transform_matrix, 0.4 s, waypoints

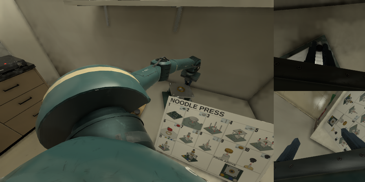R 405 -92 362, 0 0 -100, 0 100 0, 110. L 665 480 129, 33 12 -94, 38 -92 1, 17. Base. Head 66 42. Camera 60 75 590, 30 69 -66, 92 -40 0
right matrix: -1.000 0.001 0.003 0.405 0.001 1.000 0.002 -0.092 -0.003 0.002 -1.000 0.362; gripper: 0.110
left matrix: 0.863 0.383 0.329 0.665 0.363 -0.924 0.125 0.480 0.352 0.012 -0.936 0.129; gripper: 0.017
base: 0.000 0.000 0.000
head: 1.159 0.726

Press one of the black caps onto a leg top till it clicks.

right matrix: -1.000 0.001 0.005 0.403 0.001 1.000 0.003 -0.093 -0.005 0.003 -1.000 0.361
left matrix: 0.865 0.383 0.324 0.665 0.364 -0.923 0.121 0.480 0.346 0.013 -0.938 0.106; gripper: 0.000
